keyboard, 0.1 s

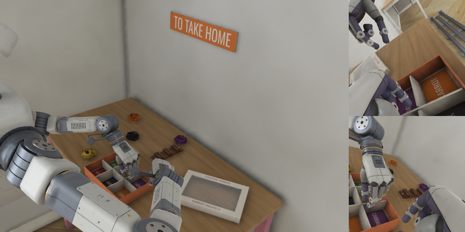R -56 776 859, -28 90 33, 9 -31 95, 6, tips 15 32 125, 15 62 125, 7 43 74, -10 40 66, -22 39 59. L -158 856 964, 7 99 -9, -75 11 65, 6, tips 15 -31 124, 16 -61 125, 7 -43 67, -10 -41 59, -22 -40 54. Base. Camera 905, 2 51 86, 100 -3 0

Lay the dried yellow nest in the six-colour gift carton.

R> x1 L> r7 x1 middle 0 1 2 ring 0 0 2 little 1 2 1
